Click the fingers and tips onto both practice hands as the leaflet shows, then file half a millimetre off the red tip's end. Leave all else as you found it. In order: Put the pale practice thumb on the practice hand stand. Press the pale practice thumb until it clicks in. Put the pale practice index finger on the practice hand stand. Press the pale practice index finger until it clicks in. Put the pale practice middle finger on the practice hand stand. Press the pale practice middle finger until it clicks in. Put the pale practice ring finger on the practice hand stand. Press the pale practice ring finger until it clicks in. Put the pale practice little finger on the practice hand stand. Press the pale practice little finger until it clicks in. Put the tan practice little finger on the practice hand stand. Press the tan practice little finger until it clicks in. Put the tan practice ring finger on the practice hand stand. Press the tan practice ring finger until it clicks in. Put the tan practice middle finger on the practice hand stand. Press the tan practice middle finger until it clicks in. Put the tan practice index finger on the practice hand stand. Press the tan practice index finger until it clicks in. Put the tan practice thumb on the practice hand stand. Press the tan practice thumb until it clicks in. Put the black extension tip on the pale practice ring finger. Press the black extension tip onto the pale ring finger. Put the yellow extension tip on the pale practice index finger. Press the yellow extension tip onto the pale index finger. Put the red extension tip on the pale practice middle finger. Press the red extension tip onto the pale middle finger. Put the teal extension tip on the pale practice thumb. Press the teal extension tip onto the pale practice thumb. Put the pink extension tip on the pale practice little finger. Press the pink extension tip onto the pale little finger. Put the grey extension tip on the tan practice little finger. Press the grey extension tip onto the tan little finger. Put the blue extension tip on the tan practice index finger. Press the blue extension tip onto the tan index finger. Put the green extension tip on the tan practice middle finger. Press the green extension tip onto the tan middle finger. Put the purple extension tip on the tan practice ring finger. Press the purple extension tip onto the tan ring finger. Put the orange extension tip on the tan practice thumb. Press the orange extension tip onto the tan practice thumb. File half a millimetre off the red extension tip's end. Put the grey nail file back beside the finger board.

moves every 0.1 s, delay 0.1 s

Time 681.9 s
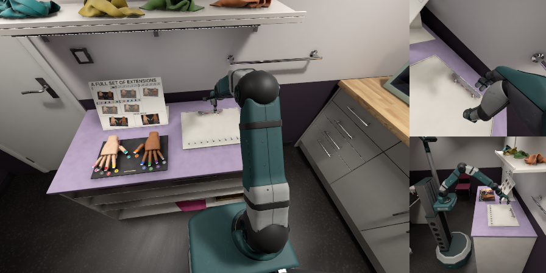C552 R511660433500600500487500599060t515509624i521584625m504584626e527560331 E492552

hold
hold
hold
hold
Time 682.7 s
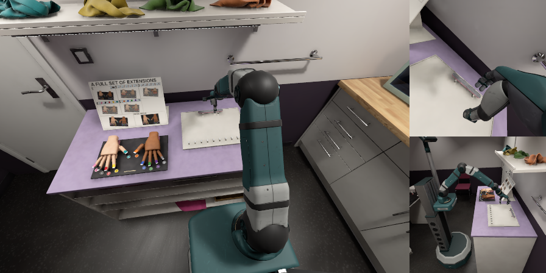C552 R511660433500600500487500599060t515509624i521584625m504584626e527560331 E492552

done
